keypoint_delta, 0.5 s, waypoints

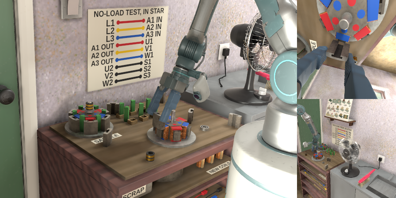R 77 493 1197, -33 90 -29, 67 1 -74, 47. Camera 604, 2 34 94, 100 -6 0

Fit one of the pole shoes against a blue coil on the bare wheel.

R502509502508502494495501508
